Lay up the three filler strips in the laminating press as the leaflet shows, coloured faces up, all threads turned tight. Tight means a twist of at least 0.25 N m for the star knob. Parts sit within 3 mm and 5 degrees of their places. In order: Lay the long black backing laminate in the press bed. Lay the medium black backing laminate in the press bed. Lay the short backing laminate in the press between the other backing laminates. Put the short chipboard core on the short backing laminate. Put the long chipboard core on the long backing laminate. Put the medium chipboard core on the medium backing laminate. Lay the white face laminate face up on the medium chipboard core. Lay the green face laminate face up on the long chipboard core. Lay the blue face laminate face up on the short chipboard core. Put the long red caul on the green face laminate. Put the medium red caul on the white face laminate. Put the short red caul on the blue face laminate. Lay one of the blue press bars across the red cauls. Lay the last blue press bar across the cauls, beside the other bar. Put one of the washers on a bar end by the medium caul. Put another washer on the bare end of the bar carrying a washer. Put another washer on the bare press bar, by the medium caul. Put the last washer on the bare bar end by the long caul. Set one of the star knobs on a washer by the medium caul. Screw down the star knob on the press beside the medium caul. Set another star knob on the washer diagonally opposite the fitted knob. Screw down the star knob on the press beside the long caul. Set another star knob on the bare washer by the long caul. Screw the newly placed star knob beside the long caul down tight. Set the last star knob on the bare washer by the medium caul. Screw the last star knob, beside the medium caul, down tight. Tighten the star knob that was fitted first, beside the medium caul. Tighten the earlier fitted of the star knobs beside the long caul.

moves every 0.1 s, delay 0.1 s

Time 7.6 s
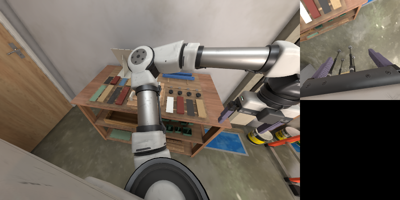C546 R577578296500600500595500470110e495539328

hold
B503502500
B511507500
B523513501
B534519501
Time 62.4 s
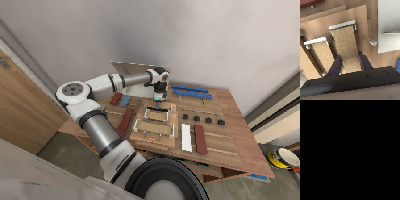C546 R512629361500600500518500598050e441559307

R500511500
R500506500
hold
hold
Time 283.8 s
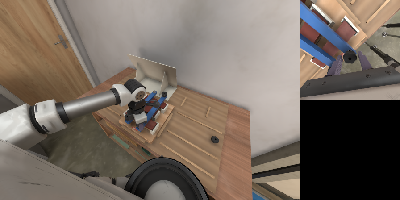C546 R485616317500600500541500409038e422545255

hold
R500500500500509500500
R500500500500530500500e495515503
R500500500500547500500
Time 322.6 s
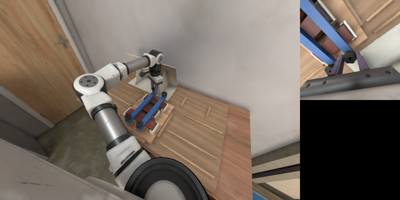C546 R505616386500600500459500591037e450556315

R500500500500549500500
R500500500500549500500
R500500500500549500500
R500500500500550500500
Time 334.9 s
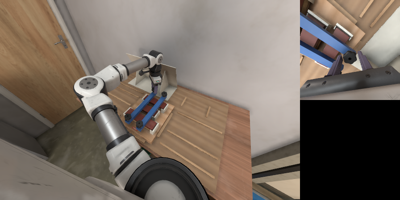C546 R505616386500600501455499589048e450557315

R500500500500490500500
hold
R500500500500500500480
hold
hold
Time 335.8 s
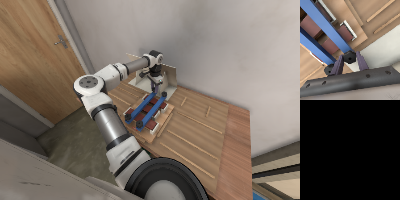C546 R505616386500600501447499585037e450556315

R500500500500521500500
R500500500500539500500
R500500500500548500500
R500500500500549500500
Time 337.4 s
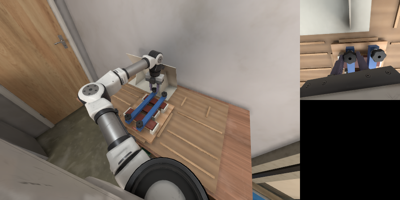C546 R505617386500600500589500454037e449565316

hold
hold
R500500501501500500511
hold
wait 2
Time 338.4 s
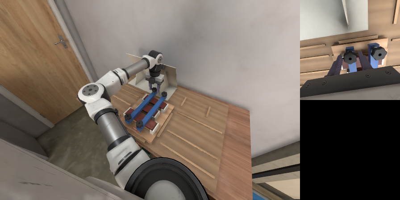C546 R505617386500600501591500459048e449565316

R500500500500455500500
R500500499500451500500
R500500499499451500500
R500500500499451499500
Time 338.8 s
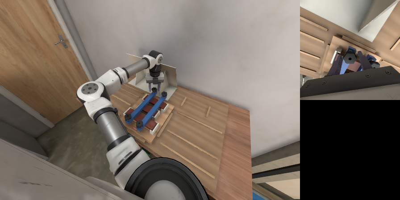C546 R505617386500600500596500528048e449563316

R501500501500450499500
R500500500500450500500
R500500499500451500500
R500500500500451500500
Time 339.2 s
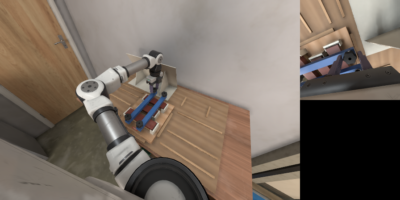C546 R505617386500600500551500586048e449560315

R500500500500451500500
R500500500500451500500
R500500500500450499500
R500500500500450499500
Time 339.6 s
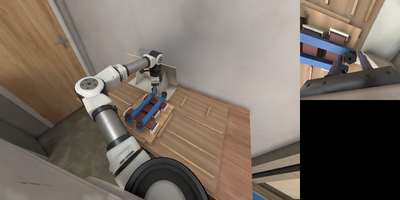C546 R505617386500600500479500598048e450558315

R500500500500462500500
R500500500500482500500
hold
hold
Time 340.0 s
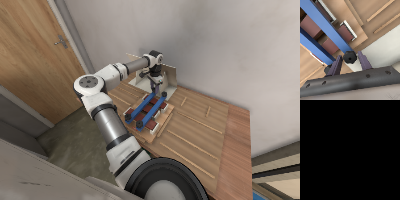C546 R505617386500600500447500585048e450556314

R500500500500500500480
hold
hold
hold
hold
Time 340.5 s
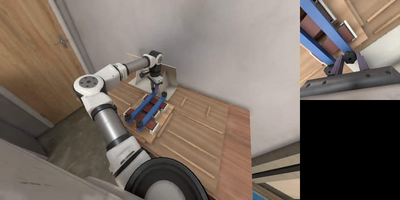C546 R505617386500600500447500585037e450556314

hold
R500500500500512500500
R500500500500531500500
R500500500500545500500
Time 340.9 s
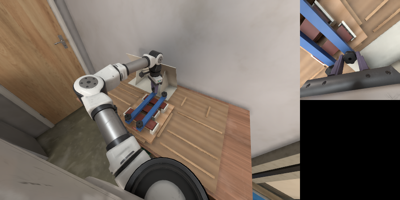C546 R505617386500600500466500594037e450557315

R500500500500549500500
R500500500500549500500
R500500500500549501500
R500500500501550501500
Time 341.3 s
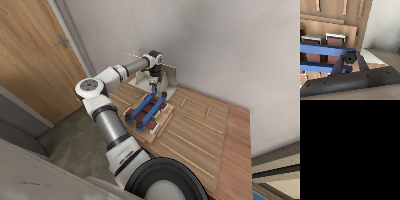C546 R505617386500600500539500592037e450560315

R500500500501550500500
R500500500500549500500
R500500500501549500500
R500500500501550500500
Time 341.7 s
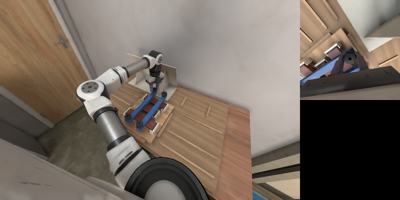C546 R505617386500600500591500541037e449563315

R500500500500550500500
R500500500501549500500
R500500500501549500500
R500500500500538500511
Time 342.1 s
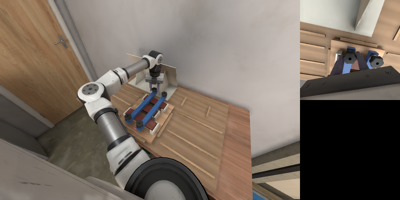C546 R505617386500600500595500468037e449565316

R500500500500519500500
hold
hold
hold
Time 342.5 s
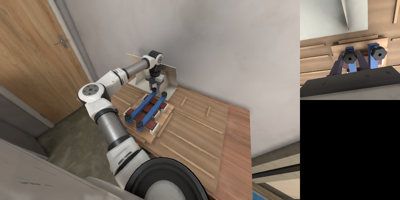C546 R505617386500600500588500453048e449565316

hold
R500500500500489500500
R500500500500469500500
R500500500500455500500
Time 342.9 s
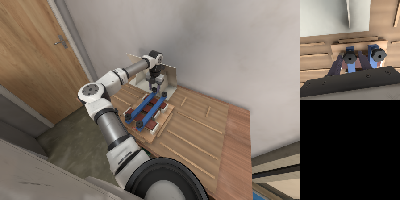C546 R505617386500600500596500473048e449565316

R500500500500451500500
R500500500500450500500
R500500500500450500500
R500500500500451500500
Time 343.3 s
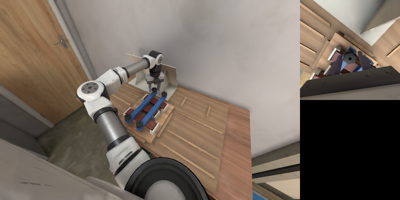C546 R505617386500600500589500546048e449562315

R500500500500451499500
R500500500500451499500e500498500
R500500500500451500500
R501500500500451500500
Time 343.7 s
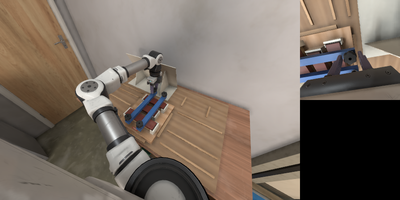C546 R505617386500600500535500594048e449561315

R500500500500450500500
R500500500500450499500
R500500500500451499500
R500500500500462500500
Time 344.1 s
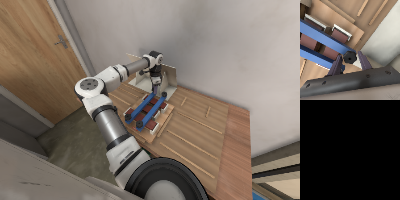C546 R505617386500600500461500592048e450558315

R500499500500482500500
hold
R500500500500500500500
R500500500500500500480
hold
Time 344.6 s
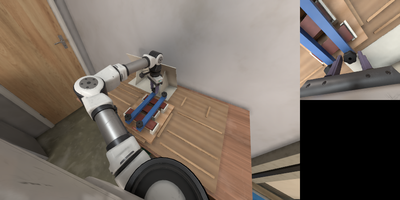C546 R505617386500600500447500585048e450557315

hold
hold
hold
hold
R500500500500511500500
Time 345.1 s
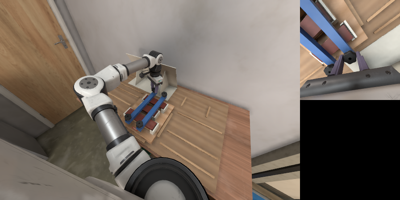C546 R505617386500600501447500585037e450557315

R500500500500531500500
R500500500500545500500
R500500500500549500500
R500500500500549501500
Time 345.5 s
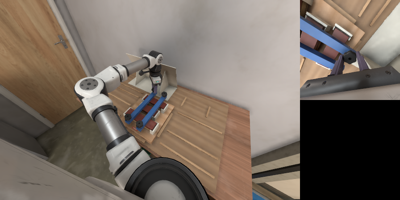C546 R505617386500600500493500600037e450560315

R500500500500549501500
R500500500500550500500
R500500500501550500500
R500500500501549500500
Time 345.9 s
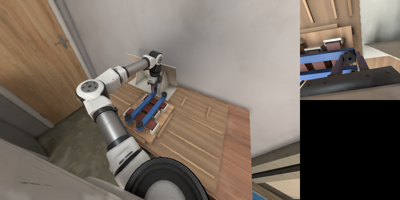C546 R505617386500600500563500578037e449562315

R500500501501549500500
R500500501501550500500
R500500501501550500500
R500500501501549500500
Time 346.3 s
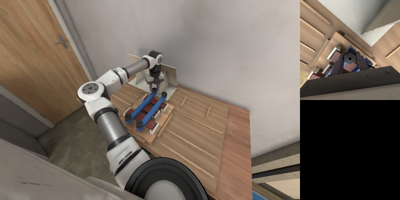C546 R505617386500600500599500514037e449565316

R500500501501549500500
R500500501501538500500
R500500501501519500500
hold
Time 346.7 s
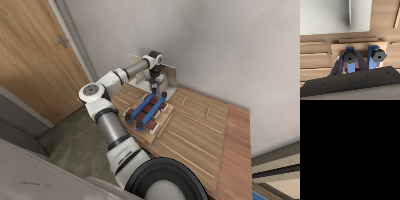C546 R505617386500600500589500454037e449566316

hold
R500500501501499500511
hold
R500500501501500500500
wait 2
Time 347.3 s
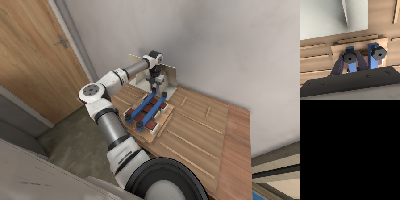C546 R505617386500600500588500453046e449566316

hold
R500500500500496500500
R500500500500479500500
R500500500500461500500
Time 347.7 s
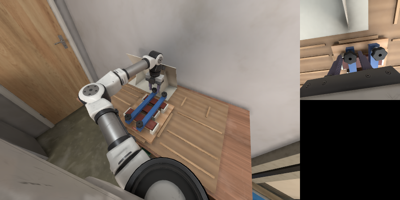C546 R505617386500600500591500459048e449565316

R500500499500452500500
R500500499500450500500
R500500500500451499500
R500500500500451499500
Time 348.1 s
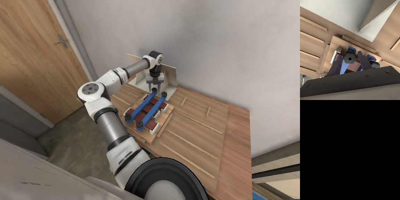C546 R505617386500600501596500528048e449563316

R500500500500450500500
R500500500500451500500
R500500500500451500500
R500500500500450499500
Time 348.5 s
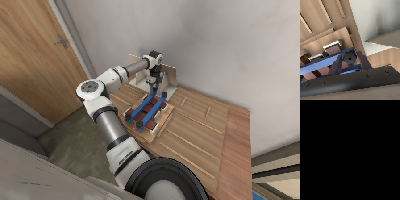C546 R505617386500600501551500586048e449561315

R501500500500451499500
R500500500500451500500
R500500500500451500500
R500500500500454499500
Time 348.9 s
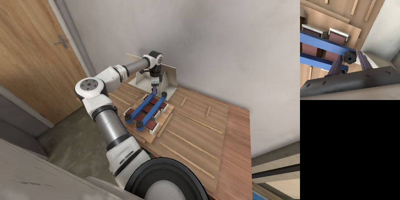C546 R505617386500600501479499598048e450558315

R500500500500471499500
R500500500500490500500
hold
R500500500500500500480
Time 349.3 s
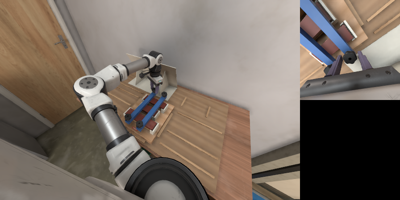C546 R505617386500600501447500585048e450557315

hold
hold
hold
hold
hold
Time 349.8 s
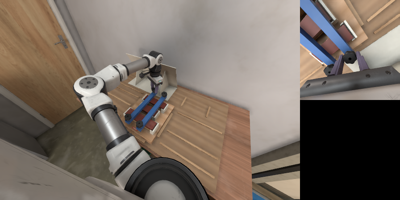C546 R505617386500600501447500585037e450557315

R500500500500504500500
R500500500500521500500
R500500500500539500500
R500500500500548501500
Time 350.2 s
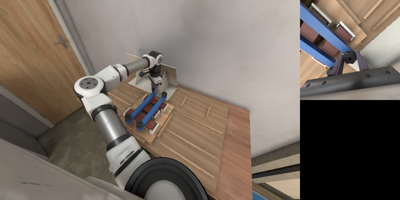C546 R505617386500600500475500597037e450558315

R500500500500549501500
R500500500500549501500
R500500500500550500500
R500500500501550500500
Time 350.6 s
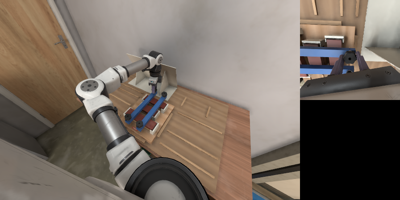C546 R505617386500600500547500588037e449561315

R500500500501549500500
R500500500501549500500
R500500501501550500500
R500500501501550500500
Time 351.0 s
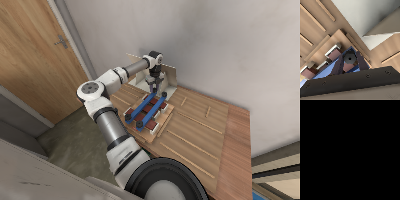C546 R505617386500600500595500532037e449564316

R500500501501549500500
R500500501501549500500
R500500501501546500500
R500500501501529500500
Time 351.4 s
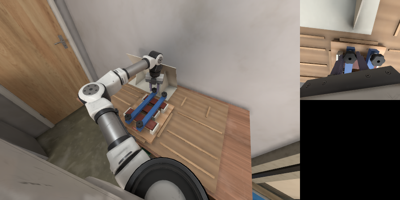C546 R505617386500600500592500461037e449565316

hold
hold
R500500501501500500500
R500500501501500500511
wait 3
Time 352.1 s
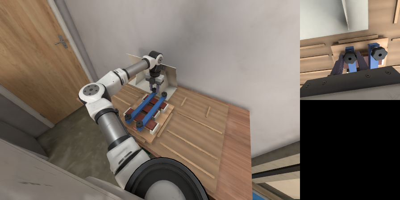C546 R505617386500600500588500453037e449566316

hold
hold
R500500500501497500500
R500500499500479500500
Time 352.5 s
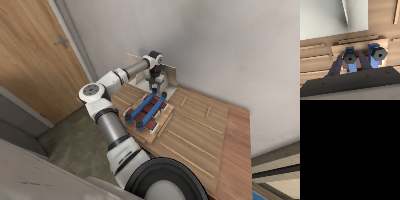C546 R505617386500600501589500455048e449566316

R500500499500460500500
R500500500500452500500
R500500500500451499500
R500500500500451499500
